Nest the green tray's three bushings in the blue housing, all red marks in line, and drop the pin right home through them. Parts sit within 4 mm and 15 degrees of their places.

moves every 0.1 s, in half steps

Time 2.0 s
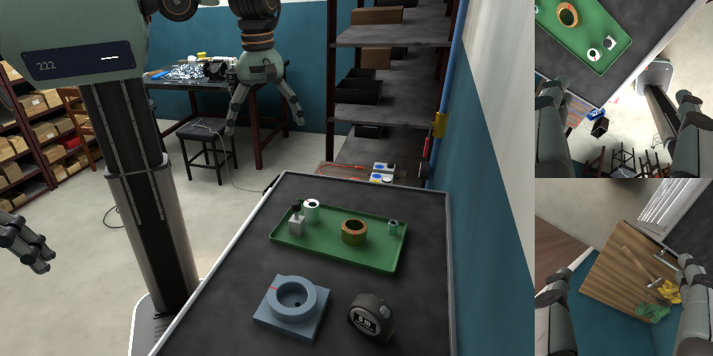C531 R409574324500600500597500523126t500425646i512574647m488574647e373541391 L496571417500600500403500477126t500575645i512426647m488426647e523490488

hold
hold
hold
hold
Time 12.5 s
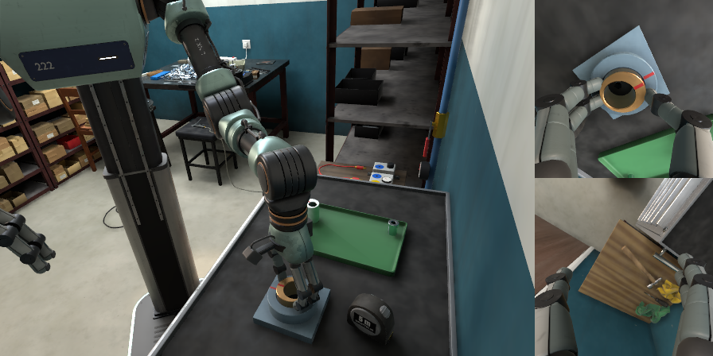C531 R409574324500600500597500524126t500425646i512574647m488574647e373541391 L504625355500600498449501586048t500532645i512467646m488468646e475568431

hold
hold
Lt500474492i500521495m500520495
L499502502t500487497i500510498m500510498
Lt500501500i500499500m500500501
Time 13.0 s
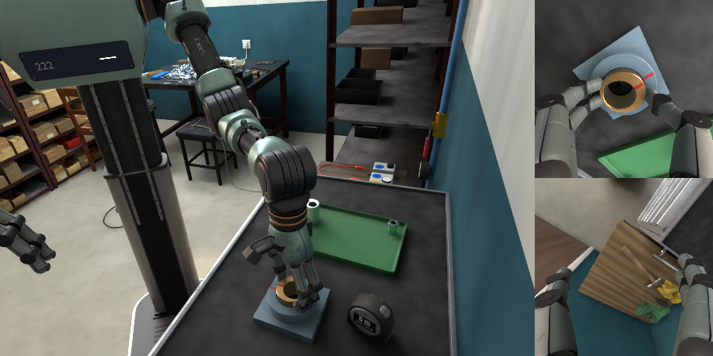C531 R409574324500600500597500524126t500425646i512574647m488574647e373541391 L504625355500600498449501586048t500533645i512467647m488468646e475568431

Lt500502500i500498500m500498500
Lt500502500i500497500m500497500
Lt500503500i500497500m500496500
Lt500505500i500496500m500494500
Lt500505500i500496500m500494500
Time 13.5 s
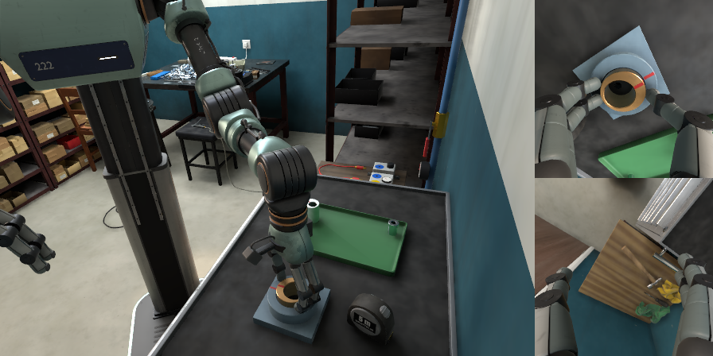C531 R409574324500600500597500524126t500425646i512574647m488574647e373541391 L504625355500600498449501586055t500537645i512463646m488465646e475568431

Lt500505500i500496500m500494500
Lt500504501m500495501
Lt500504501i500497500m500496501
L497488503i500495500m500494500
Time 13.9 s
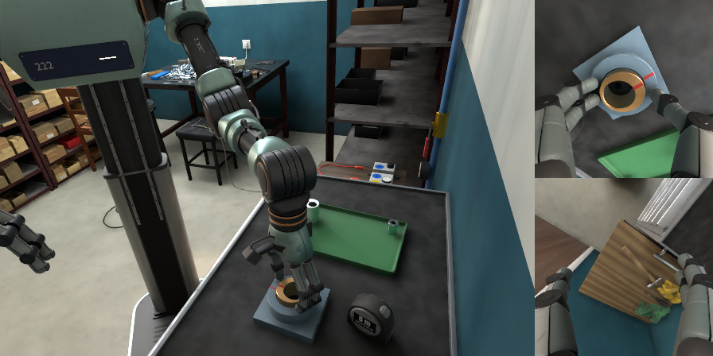C531 R409574324500600500597500524126t500425646i512574647m488574647e373541391 L504625355500600498449501586064t500542646i512460646m488462646e475568431

L499470502t500499500i500499500m500497501
L499446504t500495500i500505500m500504500
L500430508500502500500i500505500m500505500
L500434523500504500500t500495500i500505500m500505500
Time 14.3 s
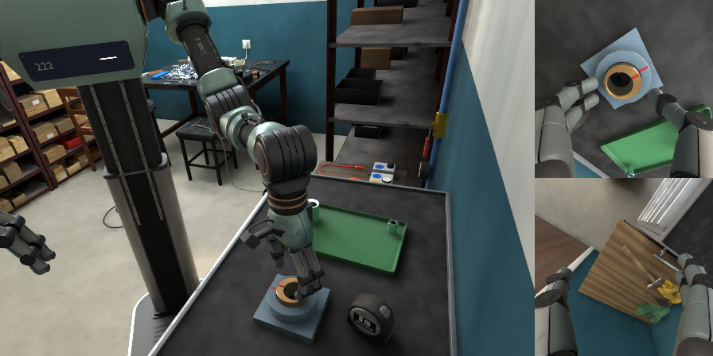C531 R409574324500600500597500523126t500425646i512574647m488574647e373541391 L504615356499600498449501586061t500539646i512462646m488461647e476568431

L505448542500504500500t500496500i500505500m500505500
L513470565502504500500t500493499i500505500m500505500
L518486584502506500500t500483496i500513498m500513498
L520498592500508500500t500494499i500505499m500505499
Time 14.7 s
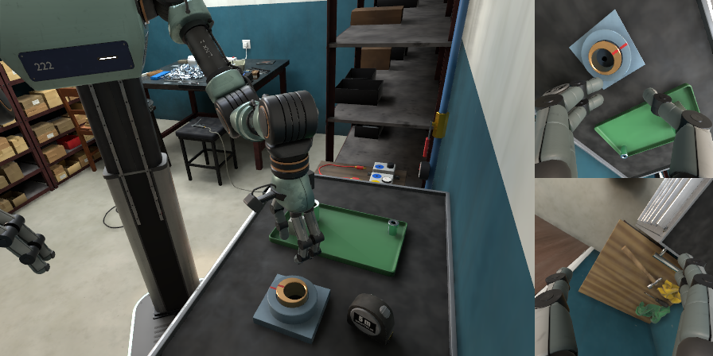C531 R409574324500600500597500524126t500425646i512574647m488574647e373541391 L506608368500600499452501588044t500529644i512469646m488468646e482572442

L521498596500508500500t500505501i500498500m500498500
L522498600502506500500i500494501
L522498600502506501500
L521498598500508502500
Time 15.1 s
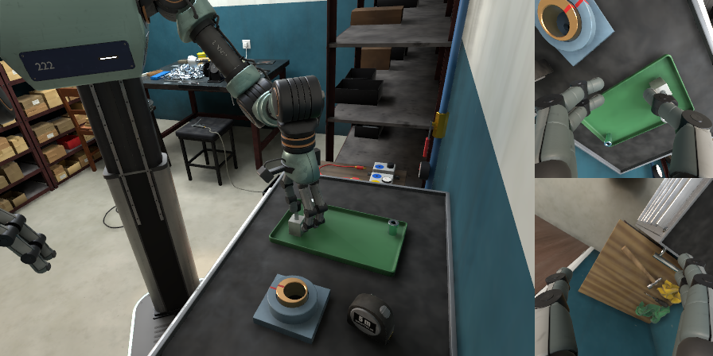C531 R409574324500600500597500524126t500425646i512574647m488574647e373541391 L512608389500600499457501590049t500534645i512467646m488467646e494574464

L522498600500508500500
L518500594502506500500
L516500585502506500500
L516506578500506502500
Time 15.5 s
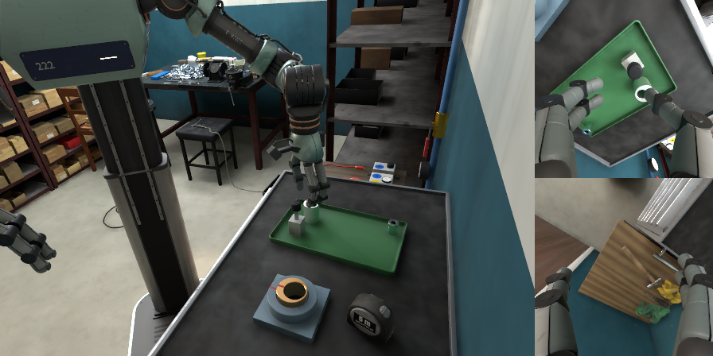C531 R409574324500600500597500524126t500425646i512574647m488574647e373541391 L516609409501600499462501593050t500534645i512467646m488467646e510559488

L513520567500504502500
L509532549
L503534528500502500500
L502530514
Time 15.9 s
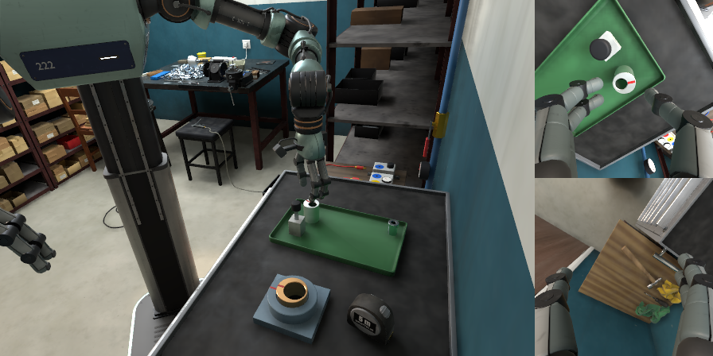C531 R409574324500600500597500524126t500425646i512574647m488574647e373541391 L518615419500600500464500593050t500534645i512467646m488467646e517544498

L500516506
hold
hold
hold
hold
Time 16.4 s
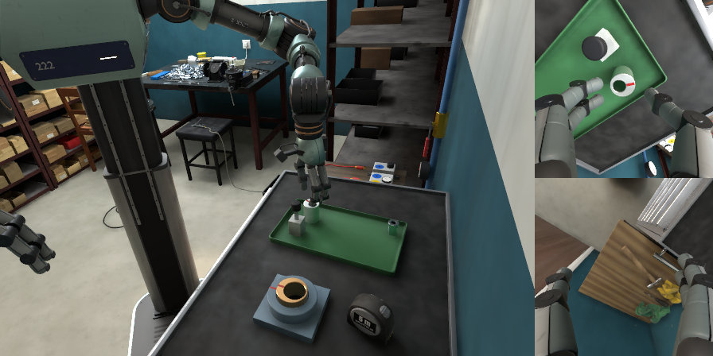C531 R409574324500600500597500523126t500425646i512574647m488574647e373541391 L519618420500600500464500593050t500534645i512467646m488467646e516545499

L499516502
L500532502t500496500i500504500m500504500
L500534502i500502500m500502500
L501526504t500489498i500508499m500508499
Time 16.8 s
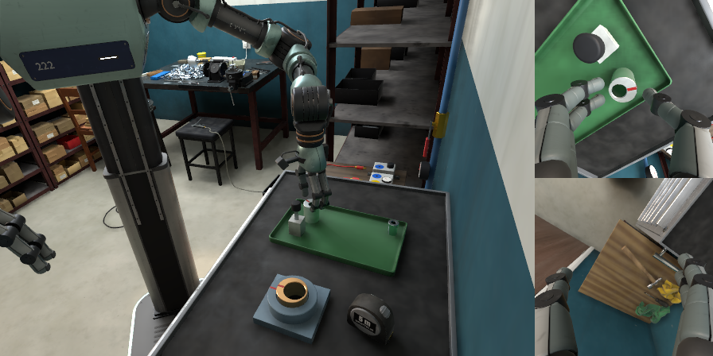C531 R409574324500600500597500524126t500425646i512574647m488574647e373541391 L519623420500600500464500593046t500532645i512469646m488469646e513552499

L499514504t500497500i500502500m500502500
Lt500490498i500509499m500509499
L497498503t500504501i500499501m500499501
Lt500500501i500504501m500504501
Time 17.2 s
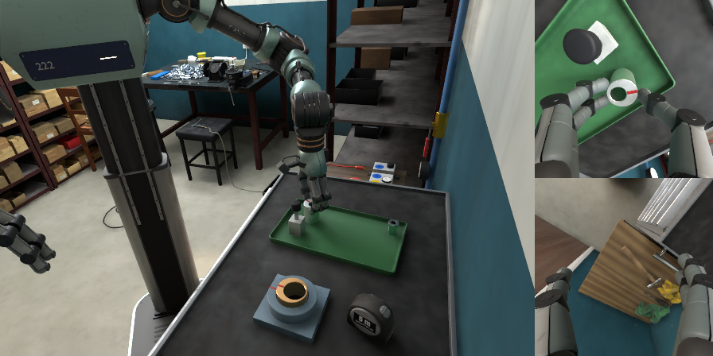C531 R409574324500600500597500524126t500425646i512574647m488574647e373541391 L519625420500600500464500593036t500526645i512473646m488474646e511554499

Lt500502501i500499501m500504501
Li500499500m500505500
Lt500496499i500504499m500503499
Lt500487496i500511497m500509497
Lt500483494i500514496m500512496
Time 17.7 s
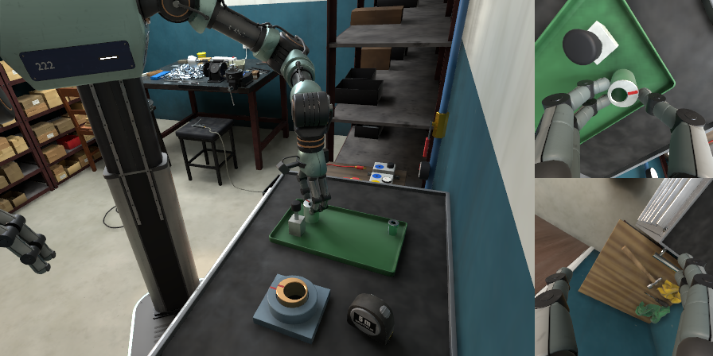C531 R409574324500600500597500524126t500425646i512574647m488574647e373541391 L519625420500600500464500593031t500525645i512476646m488477647e511554499

L497486503t500487496i500510497m500510497
L496468501t500485495i500512497m500512496
L498444500502498500500t500484495m500513496
L500420502500494500500t500482493i500515495m500514495
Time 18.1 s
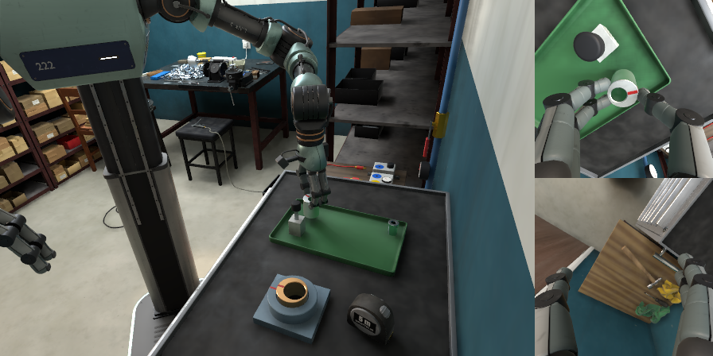C531 R409574324500600500597500524126t500425646i512574647m488574647e373541391 L519620420500600500464500593030t500524645i512476646m488478646e515548499

L498412500500492500500t500480492i500516494m500516494
L495416497500490500500t500479492i500517494m500517494
L494432491500488500500
L494454485500490500500
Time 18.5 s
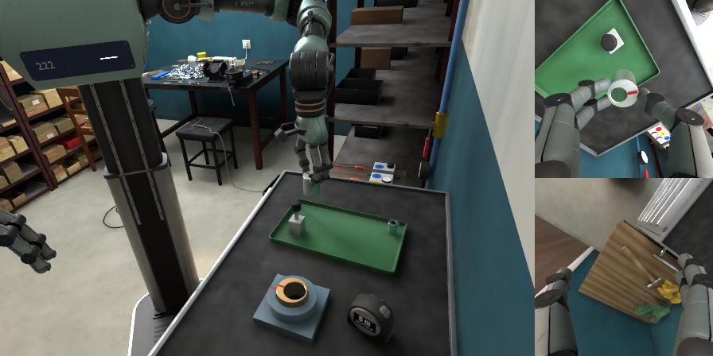C531 R409574324500600500597500524126t500425646i512574647m488574647e373541391 L519604419501600500457500590029t500524645i512477646m488478646e524522495

L493476479500492500500
L490486478500494500500
L490488478500496500500
L490488470500494498500
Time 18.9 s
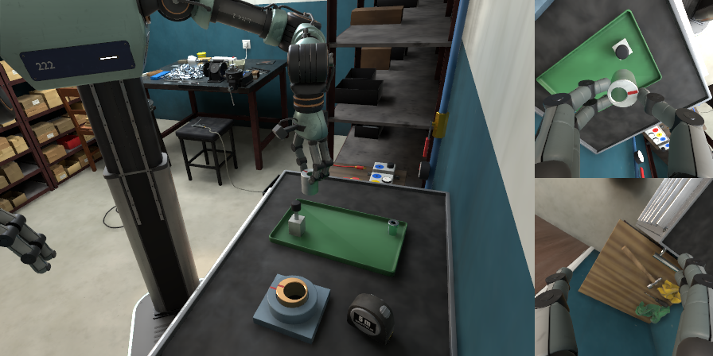C531 R409574324500600500597500524126t500425646i512574647m488574647e373541391 L518600413500600500453500588029t500524645i512477646m488478646e519543493

L486492452498490499500
L481494435497488497500
L478496423495486495500
L473496412490484494500
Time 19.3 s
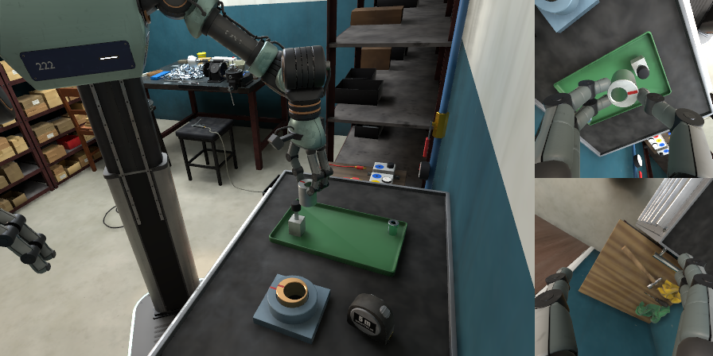C531 R409574324500600500597500524126t500425646i512574647m488574647e373541391 L515600400501600498445502584029t500524645i512477646m488478646e506565476

L474496408488482493500
L474494408488482493500
L476494407490482494500
L476496405496482499500
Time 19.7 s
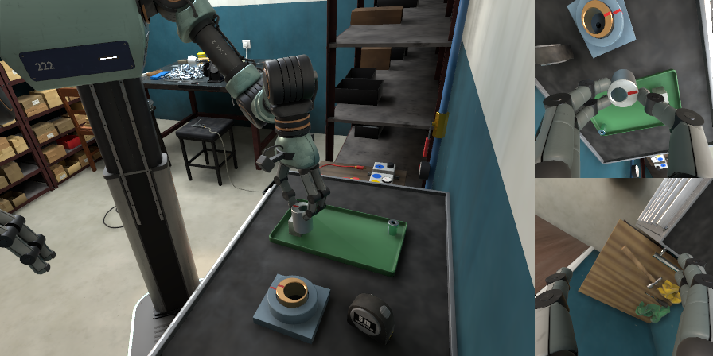C531 R409574324500600500597500524126t500425646i512574647m488574647e373541391 L510600379506599491435510575029t500524645i512477646m488478646e490574455

L478498407501482504500
L478502408506484507500
L480516423510488506500
L486534444510490506500
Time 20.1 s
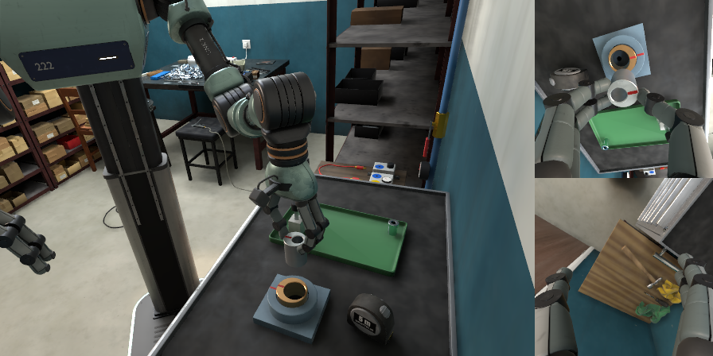C531 R409574324500600500597500524126t500425646i512574647m488574647e373541391 L506601361502600495427505568029t500524645i512477646m488478646e479568434

L492544469507494504500
L496540491
L499524502
L499508504
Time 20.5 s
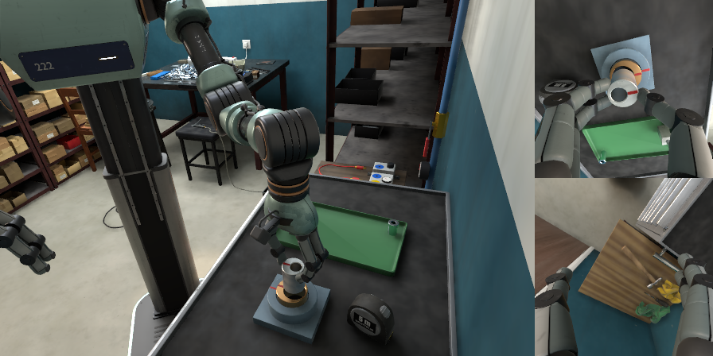C531 R409574324500600500597500523126t500425646i512574647m488574647e373542391 L505611355500600501425500566029t500524645i512477646m488478646e477565429

hold
hold
hold
L497500503498500500500
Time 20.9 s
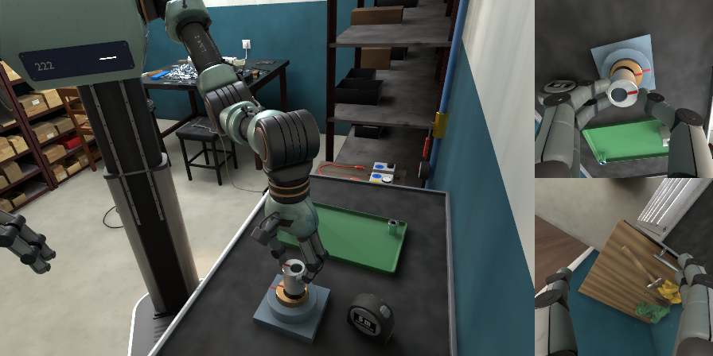C531 R409574324500600500597500524126t500425646i512574647m488574647e373541391 L505611355500600500425500566029t500524645i512477646m488478646e477565429

L497504503496500499500
L497508503
L497508503
L497512503
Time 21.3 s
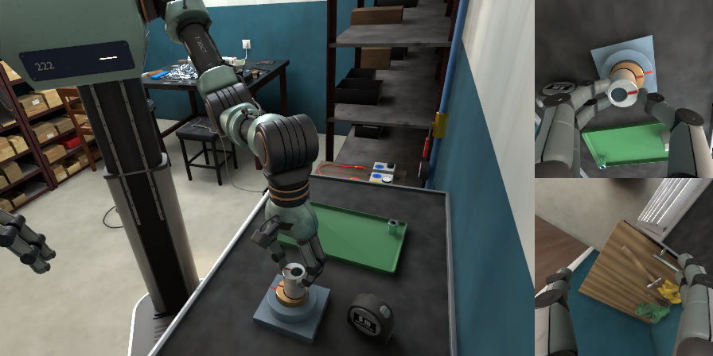C531 R409574324500600500597500523126t500425646i512574647m488574647e373541391 L505613355500600498425501566029t500524645i512477646m488478646e477566430

L497516503
L497520503
L497522503
L497520503
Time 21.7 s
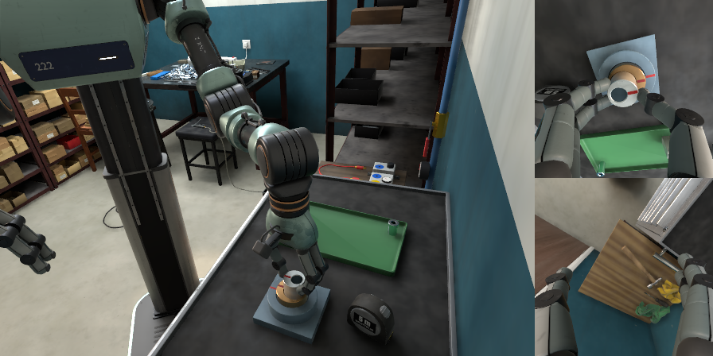C531 R409574324500600500597500524126t500425646i512574647m488574647e373541391 L505619355500600498425501566029t500524645i512477646m488478646e476567431

L497514503
L497510503
L496504501
hold
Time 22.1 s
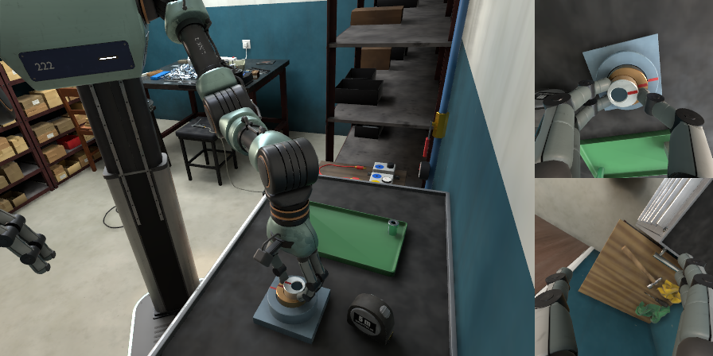C531 R409574324500600500597500524126t500425646i512574647m488574647e373541391 L505622355500600498425501566029t500523645i512477646m488478646e476567431

L497498503
hold
L499498502
hold
L499500502t500484494i500513496m500512497
Lt500494498i500505499m500504499
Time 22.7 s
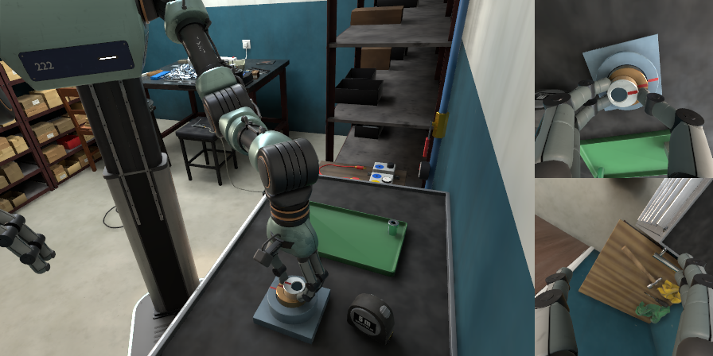C531 R409574324500600500597500524126t500425646i512574647m488574647e373541391 L505622355500600498425501566030t500524645i512476646m488478646e476567430

Lt500501500i500499500m500499500
Lt500502500i500498500m500498500
Lt500503500i500497500m500497500
Lt500504500i500497500m500497500
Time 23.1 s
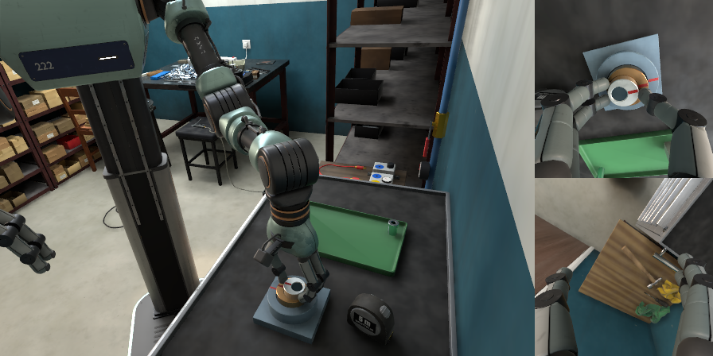C531 R409574324500600500597500524126t500425646i512574647m488574647e373541391 L505622355500600498425501566035t500527645i512474646m488475646e476567430

Lm500497500
hold
L497496503t500505501i500497500m500496500
L497478503t500506501m500496500
L499456504t500498501i500504500m500503500
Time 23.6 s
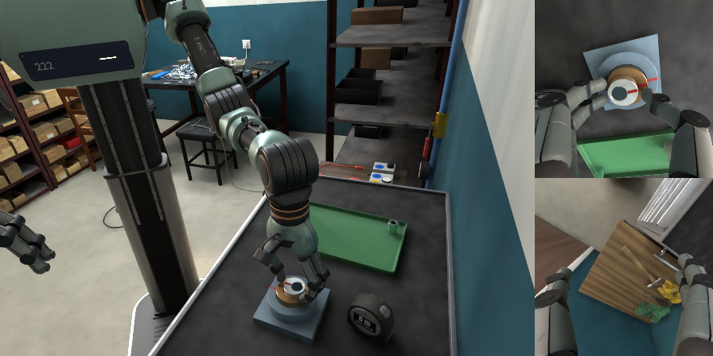C531 R409574324500600500597500523126t500425646i512574647m488574647e373541391 L505622355500600499425501566042t500530645i512471647m488471646e476567430

L509448512t500494499i500505499m500505499
L523456525500496500500t500498500i500503500m500503500
L546474542500492500500t500496500i500503500m500503500
L564494558500488502500t500488497i500509498m500509498
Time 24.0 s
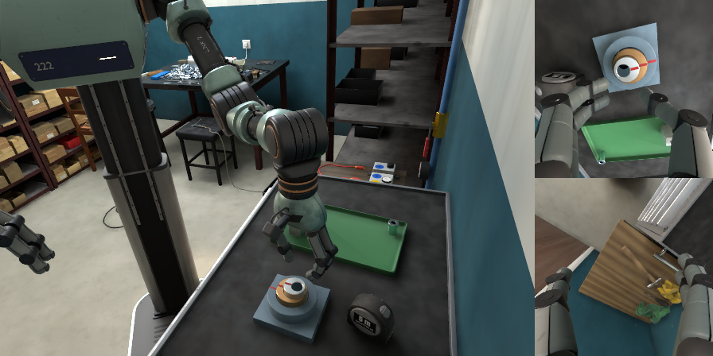C531 R409574324500600500597500524126t500425646i512574647m488574647e373541391 L510612359501600498423502564036t500528645i512474646m488474646e481567434

L578504569500484502500t500497500i500502500m500502500
L580506570502484500500t500503501i500498501m500498501
L580506570502484500500
L578506571500484500500t500503501
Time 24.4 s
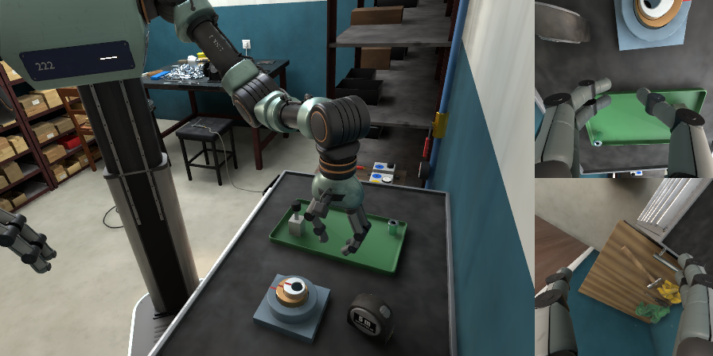C531 R409574324500600500597500524126t500425646i512574647m488574647e373541391 L528614374500600499416501554032t500525645i512476647m488476646e493567446

L578506571500484500500
L580506568500484500500
L580506570502484500500
L581506572502484500500
